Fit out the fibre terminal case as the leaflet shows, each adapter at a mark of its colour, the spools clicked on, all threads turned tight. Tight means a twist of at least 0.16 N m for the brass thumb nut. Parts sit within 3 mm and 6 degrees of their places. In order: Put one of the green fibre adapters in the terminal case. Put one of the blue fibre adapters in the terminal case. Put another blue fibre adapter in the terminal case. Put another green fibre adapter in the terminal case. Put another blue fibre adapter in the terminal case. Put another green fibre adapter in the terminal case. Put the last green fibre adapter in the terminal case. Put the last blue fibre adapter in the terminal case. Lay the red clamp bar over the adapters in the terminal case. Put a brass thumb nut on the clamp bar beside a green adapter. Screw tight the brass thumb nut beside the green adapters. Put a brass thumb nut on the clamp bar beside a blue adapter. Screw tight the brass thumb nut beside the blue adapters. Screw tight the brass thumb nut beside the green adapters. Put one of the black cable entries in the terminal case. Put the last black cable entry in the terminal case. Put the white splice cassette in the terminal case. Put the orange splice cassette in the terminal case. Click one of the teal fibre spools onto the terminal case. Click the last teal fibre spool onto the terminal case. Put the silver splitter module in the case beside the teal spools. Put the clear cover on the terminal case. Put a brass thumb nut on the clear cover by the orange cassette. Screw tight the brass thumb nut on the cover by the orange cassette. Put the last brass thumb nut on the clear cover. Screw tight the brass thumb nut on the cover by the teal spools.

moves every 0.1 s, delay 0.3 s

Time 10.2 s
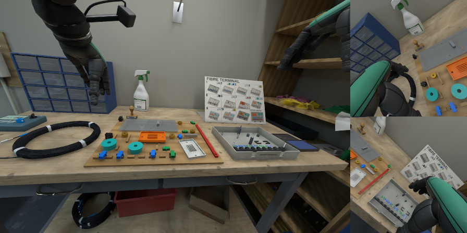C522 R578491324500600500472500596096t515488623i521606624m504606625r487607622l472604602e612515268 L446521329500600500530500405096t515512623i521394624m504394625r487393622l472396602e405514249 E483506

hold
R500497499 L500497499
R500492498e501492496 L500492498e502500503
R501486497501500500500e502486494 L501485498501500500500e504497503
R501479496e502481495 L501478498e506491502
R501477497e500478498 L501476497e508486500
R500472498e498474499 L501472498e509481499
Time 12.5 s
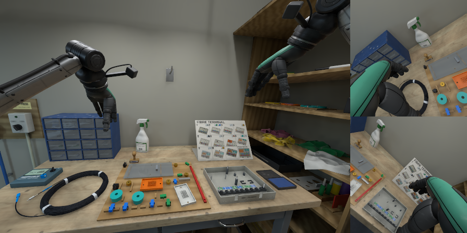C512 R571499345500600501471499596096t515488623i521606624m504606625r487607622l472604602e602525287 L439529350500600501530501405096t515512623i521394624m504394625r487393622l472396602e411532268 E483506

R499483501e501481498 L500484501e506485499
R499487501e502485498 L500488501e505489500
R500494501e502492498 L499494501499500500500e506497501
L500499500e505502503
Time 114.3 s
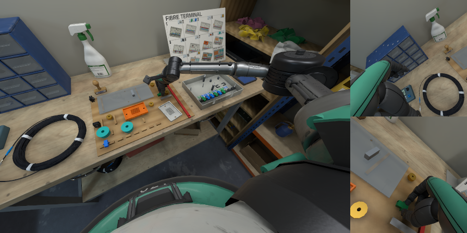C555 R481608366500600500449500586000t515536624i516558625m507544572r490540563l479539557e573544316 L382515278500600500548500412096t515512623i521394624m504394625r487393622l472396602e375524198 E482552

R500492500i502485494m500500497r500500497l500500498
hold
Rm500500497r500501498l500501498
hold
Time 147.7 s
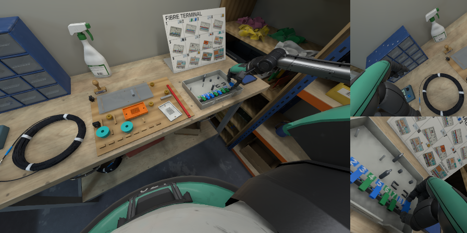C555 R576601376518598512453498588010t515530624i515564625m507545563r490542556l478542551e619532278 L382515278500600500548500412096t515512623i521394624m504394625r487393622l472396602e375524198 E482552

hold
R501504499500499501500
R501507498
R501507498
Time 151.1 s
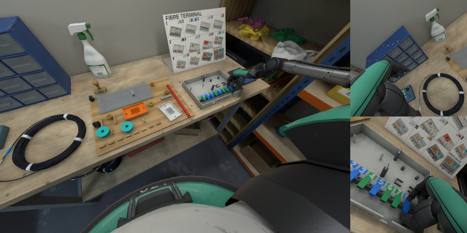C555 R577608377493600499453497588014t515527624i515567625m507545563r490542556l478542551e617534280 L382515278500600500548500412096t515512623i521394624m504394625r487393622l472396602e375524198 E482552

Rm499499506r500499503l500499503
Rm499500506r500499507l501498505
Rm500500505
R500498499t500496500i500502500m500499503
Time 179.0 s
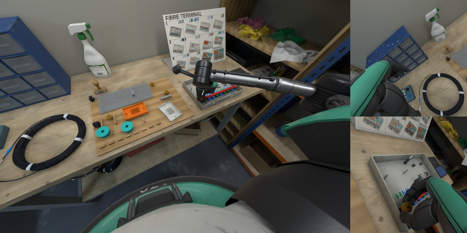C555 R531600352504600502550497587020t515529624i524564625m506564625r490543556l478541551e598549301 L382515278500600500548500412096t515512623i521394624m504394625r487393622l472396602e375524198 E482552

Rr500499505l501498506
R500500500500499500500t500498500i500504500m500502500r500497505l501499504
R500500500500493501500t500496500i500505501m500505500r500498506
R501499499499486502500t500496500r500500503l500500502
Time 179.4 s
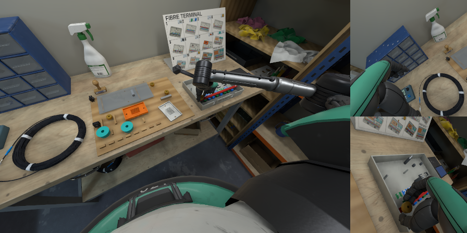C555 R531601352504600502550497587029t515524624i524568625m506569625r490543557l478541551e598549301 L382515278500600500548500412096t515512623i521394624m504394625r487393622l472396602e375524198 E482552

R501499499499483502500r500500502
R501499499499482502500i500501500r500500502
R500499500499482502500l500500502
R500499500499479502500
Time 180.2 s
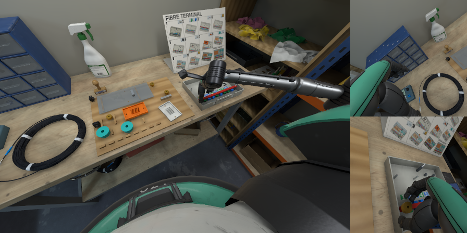C555 R531600352501600500515500599039t515520624i524574626m506574625r490541565l478540558e606544294 L382515278500600500548500412096t515512623i521394624m504394625r487393622l472396602e375524198 E482552

R501498501500455502500
R501498502500457502500l500499500
R501498502501458501500
R500498502501457501500
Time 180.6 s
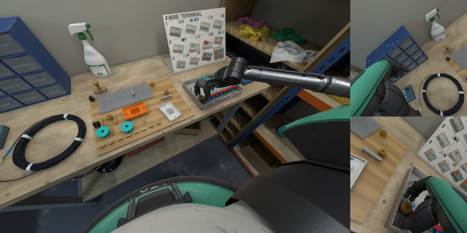C555 R531600351501600500451501587039t515520624i524574626m506574625r490541566l479540559e614537286 L382515278500600500548500412096t515512623i521394624m504394625r487393622l472396602e375524198 E482552

R500499502501456501500
R500499501500454501500e484510522
R500500500500449500500
R499499501500446500500
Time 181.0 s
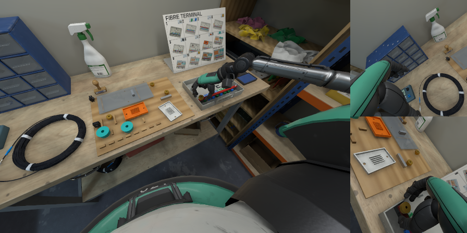C555 R531600352501600500409501542039t515520624i524574626m506574625r490541566l478539559e614538286 L382515278500600500548500412096t515512623i521394624m504394625r487393622l472396602e375524198 E482552

R499500501500445500500
R499500501500444500500e461510534
R500501500500444499500
R500500500500456499500
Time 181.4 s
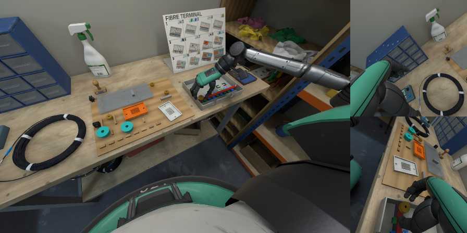C555 R531600352500600501402500483039t515520624i524574626m506574625r490541566l478539559e605543296 L382515278500600500548500412096t515512623i521394624m504394625r487393622l472396602e375524198 E482552

R500499499500477499500
hold
hold
R501500500
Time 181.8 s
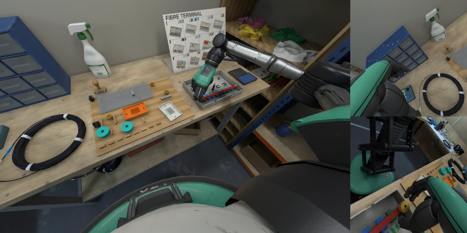C555 R531599352499600500447499415039t515520624i524574626m506574625r490541566l478539559e590546308 L382515278500600500548500412096t515512623i521394624m504394625r487393622l472396602e375524198 E482552

hold
hold
R500501500
hold
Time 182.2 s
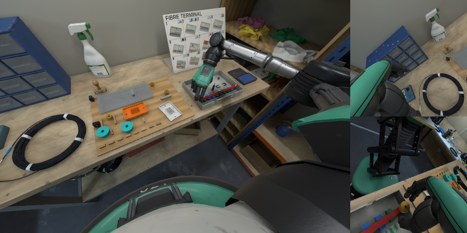C555 R531599352499600500452500412039t515520624i524574626m506574625r490541566l478539559e588546309 L382515278500600500548500412096t515512623i521394624m504394625r487393622l472396602e375524198 E482552

hold
hold
R502500500t500501500i500499500m500498500
R503501499t500508499i499495499m500496499
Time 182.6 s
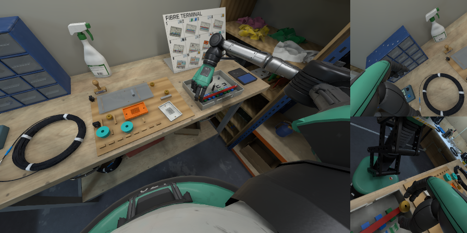C555 R531600352500600500452500412039t515520624i524574626m506574625r490541566l478539559e589546309 L382515278500600500548500412096t515512623i521394624m504394625r487393622l472396602e375524198 E482552

Rt500502500i500497500m500498500
R501501499500501500500t500506500i500495500m500495500
Rt500502500i500496500
R500500500500505500500t500503500i500495500m500495500
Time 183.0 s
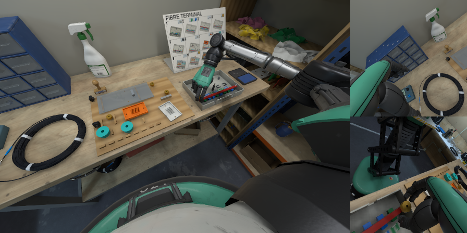C555 R532600352500600500452500412033t515523624i523571625m506572625r490541566l478539559e589546309 L382515278500600500548500412096t515512623i521394624m504394625r487393622l472396602e375524198 E482552

R499500499500522500500t500503500i500495500m500495500
R500500499499542500500m500495500e531494478
R501499499499553500500t500503500m500497500
R501499499500555500500t500505499i499497499m500497499
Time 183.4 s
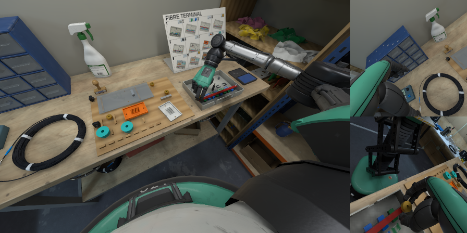C555 R532600352500600500449500414026t515526624i524567625m506568625r490541566l478539559e590546308 L382515278500600500548500412096t515512623i521394624m504394625r487393622l472396602e375524198 E482552

R500499499500555500500t501516495i498491497m499491496r500500498l501501498
R499499499500555501500t502518494i498490497m499490496r500500497
R499499500500551501500t501512496i499493498m499492496l501501497
R499498500500547501500t501513496i499493498m500491497r500500497
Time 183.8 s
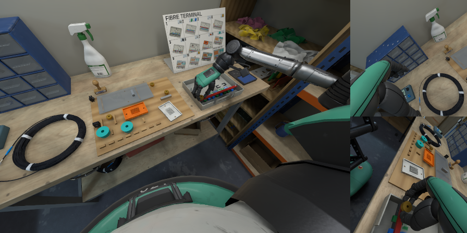C555 R532601351501600500404501473019t515530624i524564625m506565626r490541566l478539559e603544298 L382515278500600500548500412096t515512623i521394624m504394625r487393622l472396602e375524198 E482552

R499499500500543501500r500500497l500500498
R499499500500541500500t501513496m500492497l500500498
R499499499500541500500t501511497i500494499m500493497r500500497l500500498
R499500499500542500500t501510498i500495499l500501498
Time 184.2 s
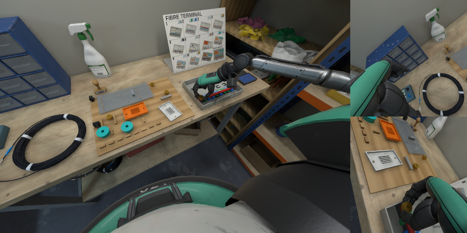C555 R532601351501600500410501543016t515531623i523562625m506564625r490541562l479540556e613538287 L382515278500600500548500412096t515512623i521394624m504394625r487393622l472396602e375524198 E482552

R500500500500544500500t501509498i500496499m500493498r500501497l500501498
R500500500499547499500t502507498i499497499m500495498l500501498
R500500500499551499500t502505498i499498499r500501498l500501498e480515526
R500501501499554499500t502503499i499498499m499496498r500501498
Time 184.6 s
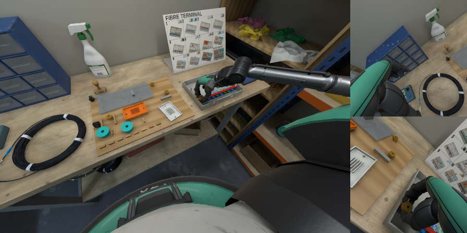C555 R531601351500600500443500582016t514531623i524561625m506564625r490540559l479540554e615537284 L382515278500600500548500412096t515512623i521394624m504394625r487393622l472396602e375524198 E482552

R501501501500555498500t501502500r500501499
R501500501499546498500t500502500i500499500m500498500
R500500500499526498500t500501500i500500501m501501501r500499501l500500501
R501500499499499499500t500501499i500502500m501502500
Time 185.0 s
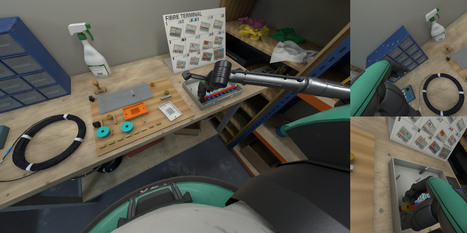C555 R531600352498600500520500598017t515530623i523562625m506564625r490542556l478542551e608542293 L382515278500600500548500412096t515512623i521394624m504394625r487393622l472396602e375524198 E482552

R501500498499471499500t500500499i500503500m500502500
R501499498500453500500t500499500i500503500m500503500
R501499497500446501500t499498500i500503500m500503500
R501498498500446501500t499496500i500504500m500504500
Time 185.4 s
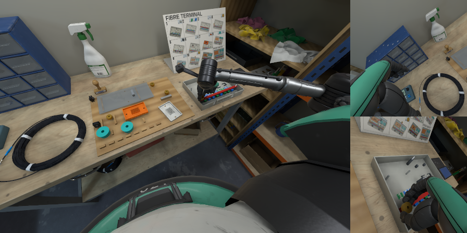C555 R531600352499600500541500591020t515529624i523562625m507565625r490541557l478542552e601548299 L382515278500600500548500412096t515512623i521394624m504394625r487393622l472396602e376524198 E482552

R501498499501449501500t500498500
R501499500501453501500i500503500r500500501l500499501
R501499500501456501500t501499500i500502500r500499504l500500502
R501499501501458502500t500498501i500502500l501498505
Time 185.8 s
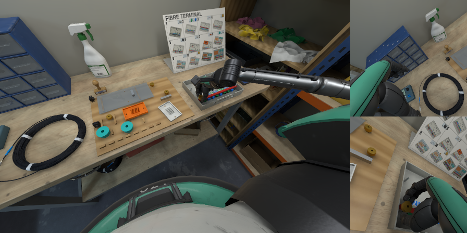C555 R531600351501600499477501597025t514527624i523566625m507569625r490541557l478542552e612540288 L382515278500600500548500412096t515512623i521394624m504394625r487393622l472396602e375524198 E482552

R501499501500459502500t500498501l501499503
R501499502500458501500r500500502l500500503
R501499502500456501500r500500502l500500502e488507518
R501500501500452501500
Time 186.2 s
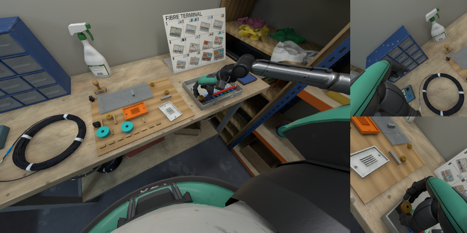C555 R532600351501600500419500558030t515525624i523569625m507570626r490540561l478540555e615536284 L382515278500600500548500412096t515512623i521394624m504394625r487393622l472396602e375524198 E482552

R500499501501448501500r500500502
R500500500500445500500r500500502l500500501
R500500501500444500500r500500502
R500500501500444500500r500500502e460509535
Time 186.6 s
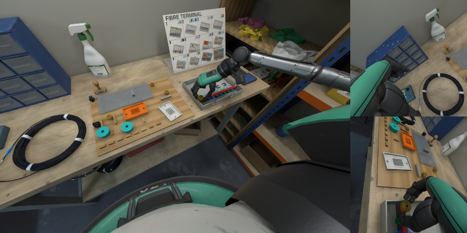C555 R532600351501600500400501506031t515524625i523570625m507570626r490540563l478540558e610539291 L382515278500600500548500412096t515512623i521394624m504394625r487393622l472396602e375524198 E482552

R500500501500446499500t500503500i500499500m500498500l501499501
R500499501500463499500t500506500i500496500m500494500
R500500500
R501501499t500504500i500496500m500495500
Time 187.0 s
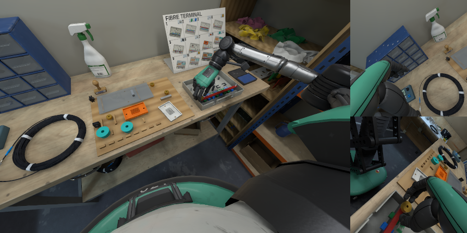C555 R532600351499600501426500433031t515524625i523570625m507570626r490540565l478540559e597545304 L382515278500600500548500412096t515512623i521394624m504394625r487393622l472396602e375524198 E482552

R501501499500502499500i501500500m499498499
R501501499500518499500t501507498i500498499m499496498r500501499l500500499
R500501500500539499500t501509497i499497499m499495498r500500497l500500497
R500500500499552500500t501510497i499496499m500494498l501500497
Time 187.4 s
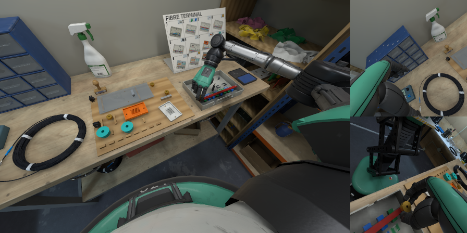C555 R532600352499600500451500413021t515530625i523566625m507565626r490540566l479539559e589546309 L382515278500600500548500412096t515512623i521394624m504394625r487393622l472396602e375524198 E482552

R500499498499555501500t502512496i499495499m500493497r500500497e539487467
R500499498500555501500t502513495i499493498m500493497r500500497l501501497
R499499499500555500500t502514495i499493498m500492497
R499498499500552501500t502514496r499500497
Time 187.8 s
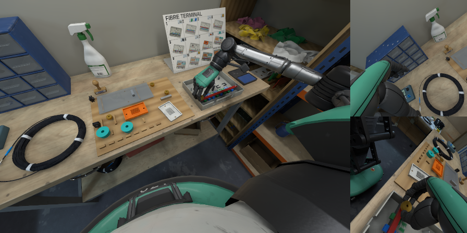C555 R532601351501600500413501451017t515532624i523565625m506564625r491540563l479539557e598545302 L382515278500600500548500412096t515512623i521394624m504394625r487393622l472396602e375524198 E482552

R499498499500548501500i499493498m500492497r499500497l500500498
R499499499500544501500l500500498
R498499499500542501500r500501497l500500498
R498499498500541500500t502513496i499494499m500493498l500501498
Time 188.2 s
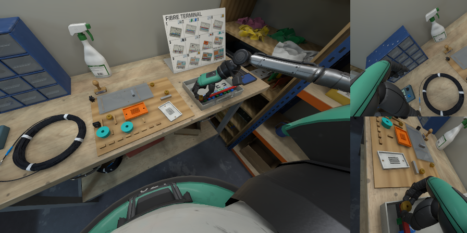C555 R532601351501600500403501524016t514532623i524564625m506564625r490540560l479540554e611539289 L382515278500600500548500412096t515512623i521394624m504394625r487393622l472396602e375524198 E482552

R498499499500542500500t502512497i499495499m500494498
R498500499500544500500t503510497r500501499l500501499
R498500500500546500500t503508498i499496499m500495498r500502499
R498500500500550499500t503507498i499497499
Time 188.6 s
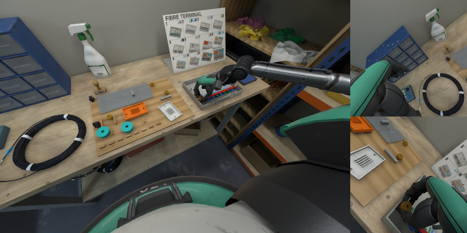C555 R532601351500600500434501575016t514532624i524564625m506564625r490541557l479541552e615536284 L382515278500600500548500412096t515512623i521394624m504394625r487393622l472396602e375524198 E482552

R499500501499554499500t502506498m500496498e474519532
R499500502500555499500
R499500502500549498500t501504499i500498499m500497499
R500500501500530498500t500502500i500500501m500500501
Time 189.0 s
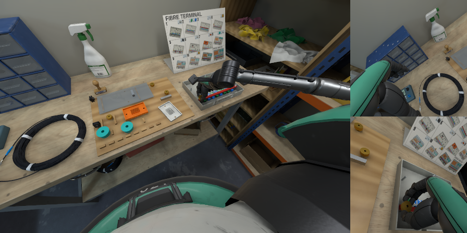C555 R531601352500600500487500599017t514532624i524564625m506564625r490542556l478541551e611540289 L382515278500600500548500412096t515512623i521394624m504394625r487393622l472396602e375524198 E482552

R500499500500505499500t500501500i500502501m500501501
R500499499500476500500t501500500i500502500m500502500
R500499499500456500500t501499500i500503500m500503500
R500498498500446501500t501498500i500503500m500503500
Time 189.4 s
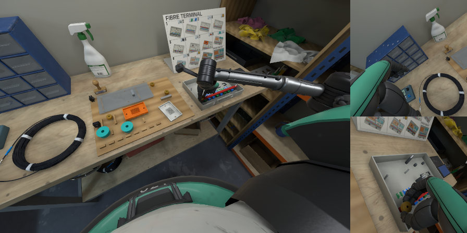C555 R531600352500600500549500587018t514530624i524564625m506564625r490543556l478541551e600547300 L382515278500600500548500412096t515512623i521394624m504394625r487393622l472396602e376524198 E482552

R500498498501446501500t500496500i500504500m500504500
R501498499501449502500t500496500i500502500r500499502l500499501
R501499500501452502500t500496500r500497503l501497503
R501498501501456501500r500498506l500498505
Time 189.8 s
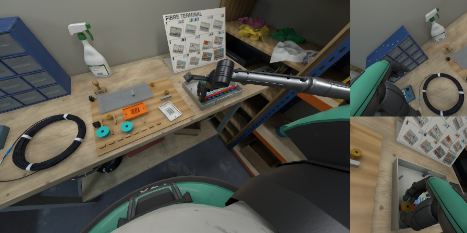C555 R531600351501600499490501599024t515529624i524567625m506567625r490543556l478541551e609542292 L382515278500600500548500412096t515512623i521394624m504394625r487393622l472396602e375524198 E482552

R501498501501458501500i500501500r500499504
R501499502501459501500r500500503l500500502
R501499502501458502500r500500502l500501503
R501499501500457501500r500500502
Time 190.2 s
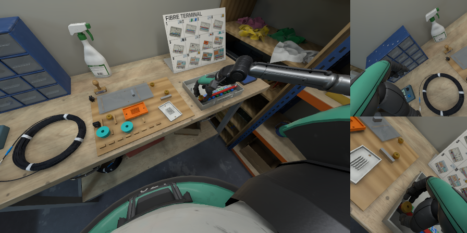C555 R531600351501600500430501572030t514524624i524569625m506570625r490540561l478539555e615536284 L382515278500600500548500412096t515512623i521394624m504394625r487393622l472396602e375524198 E482552

R501499501500453500500r500500502e484509523
R500499501500449500500r500500502l501500501
R500499501500446501500r500500502
R500501500500444500500l501500501
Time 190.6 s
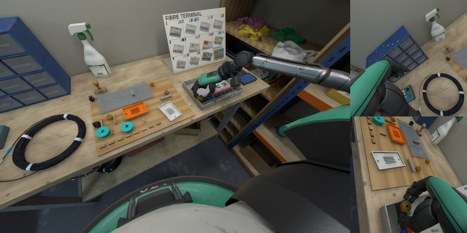C555 R532600351501600500402501518031t514524624i524570625m506570625r490540563l478540558e613538287 L382515278500600500548500412096t515512623i521394624m504394625r487393622l472396602e375524198 E482552

R500500501500444500500l500499501
R500500501500445499500e459506532
R500500500500458499500
R501500500500479498500
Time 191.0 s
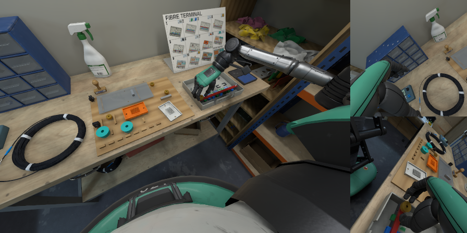C555 R532600351499600501412500453031t514524624i524570625m506570625r490540565l479540559e602544299 L382514278500600500548500412096t515512623i521394624m504394625r487393622l472396602e375524198 E482552

hold
R501499500
hold
hold
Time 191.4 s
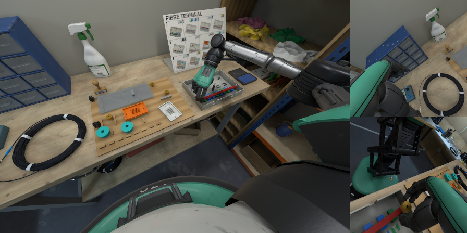C555 R532600351500600500452500412031t514524624i524570625m506570625r490540566l479539560e590546308 L382515278500600500548500412096t515512623i521394624m504394625r487393622l472396602e376524198 E482552

hold
R499500499
hold
hold
hold
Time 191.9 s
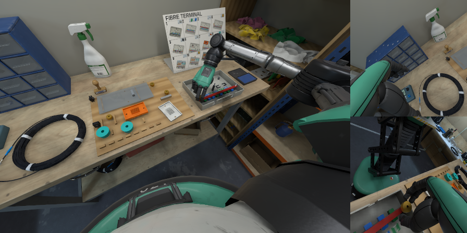C555 R532600352500600500452500412031t514524624i524570625m506570625r490540566l479539560e589545309 L382515278500600500548500412096t515512623i521394624m504394625r487393622l472396602e375524198 E482552

Rt501504500i500496500m500495500
hold
R500501500500501500500t500504500i500496500m500495500
R501501500500505500500t500504500i500496500m500497500
R501500500500523500500t500507498i500497499m500496498l500500499
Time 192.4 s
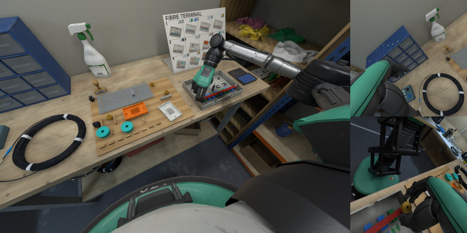C555 R532600351500600500452501412030t515525624i524569625m506569625r490540566l479539560e589546309 L382515278500600500548500412096t515512623i521394624m504394625r487393622l472396602e375524198 E482552

R500499500500542500500t502516495i499493498m500492497r500500498l501500498
R500499499500552501500t502517494i499493497m500492496r500500497l501501497
R500499499500555501500t502517494i499492498m499491496
R500499499499556501500t502517494m499490496r500500497l501500497
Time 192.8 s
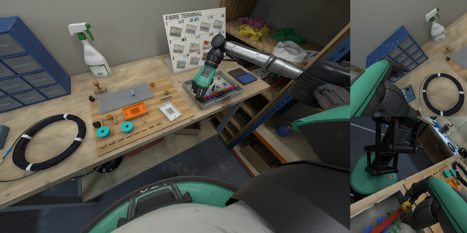C555 R532600351501600501440501420020t515530624i524564625m506565625r490540566l479539560e592546307 L382515278500600500548500412096t515512623i521394624m504394625r487393622l472396602e376524198 E482552

R499499499500555501500t502518494i498491498m499489496r500500497l500500498
R499498499500551501500l500500498
R499498499500546501500t502517495r500500497l500500498
R499499500500543501500t502515496i499493498m500491497l500501498
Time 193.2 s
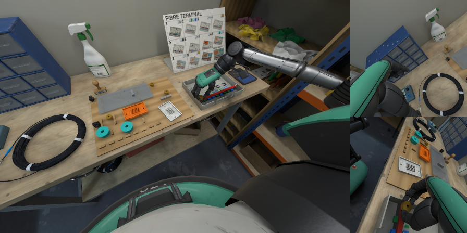C555 R532601351501600500404501473016t515532623i524563624m506564625r491540563l479540557e607542295 L382515278500600500548500412096t515512623i521394624m504394625r487393622l472396602e375524198 E482552

R499499500500541500500t502513496i500494498m500492497r499501497l500501498
R499500499499541500500t501511497i500496499m500494498l500501498
R499500499499542500500t501509497i500497499m500495498
R499500500499544499500t501507498i499498499r500501499l500501499e494504510
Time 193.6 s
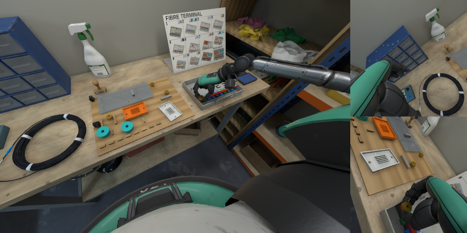C555 R532601351500600500413500549016t515531624i523562625m506563625r491540559l479540554e614537285 L382515278500600500548500412096t515512623i521394624m504394625r487393622l472396602e375524198 E482552

R499500500500547499500t502506498l500501499
R499500501500551499500t502507498r500502499
R500501501499554499500t502509498i499496499m500493498
R501501501499556498500t502511497
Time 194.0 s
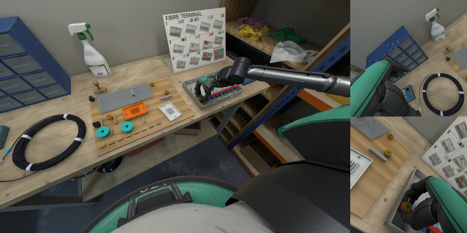C555 R531600351500600499456500590017t514532623i524563625m506565625r490541557l478541552e614537285 L382515278500600500548500412096t515512623i521394624m504394625r487393622l472396602e375524198 E482552

R501500501499546498500t501506499i500498500m500496499
R501500500499526498500t500501500i500501500m500501500r500499500
R501500500499499499500t500499500
R501500499500471499500t500499500i500502500m500502500
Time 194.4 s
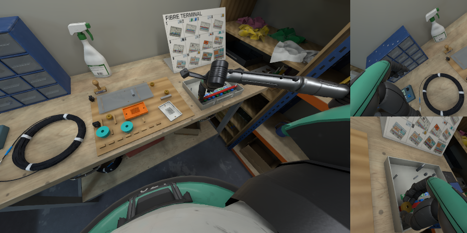C555 R531600352499600500529500596017t515531624i523562625m506564625r490543556l478542551e605545296 L382514278500600500548500412096t515512623i521394624m504394625r487393622l472396602e375524198 E482552

R501499498500453500500t500498500i500503500m500503500
R501499497500446500500t499498499i500504500m500504500
R501499498500446501500t499497499
R501499498500449501500t500497500i500502500m500502500r500500503l500499501
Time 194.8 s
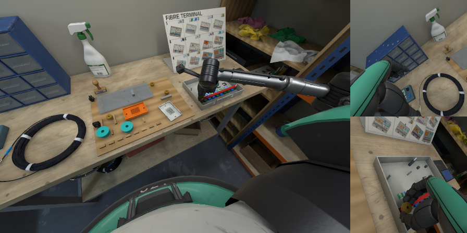C555 R531600352500600500534500594020t515529624i523563625m506565625r490542556l478542551e604546297 L382515278500600500548500412096t515512623i521394624m504394625r487393622l472396602e376524198 E482552

R501499500501452502500i500502501r500499504l501498505
R501499501501456502500t500498501m500501500r500501505l500499504
R501498501501459501500i500502501r500499506l500499503
R501498501501459501500l500500502
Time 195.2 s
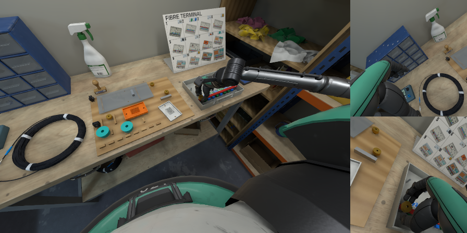C555 R531600351501600499460501592027t515526623i523567625m506569625r490541557l478541551e614538286 L382514278500600500548500412096t515512623i521394624m504394625r487393622l472396602e375524198 E482552

R501499502500457501500r500498503e493503512
R501500502500456501500r500500502l500500502
R500499501500452501500
R500500500500448501500l500500502
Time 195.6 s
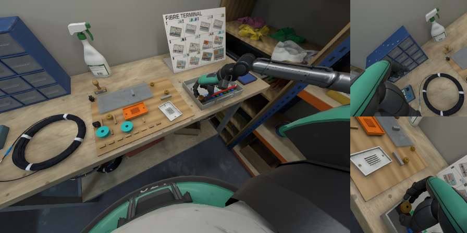C555 R532600351501600500419501558030t515524624i523569626m506570625r490541563l478540555e615536285 L382515278500600500548500412096t515512623i521394624m504394625r487393622l472396602e375524198 E482552

R500499501500445501500r500500501
R500500501500445500500
R500500501500445499500l501500501e460509535
R500500500500446499500t500502500i500497500m500498500l501499501
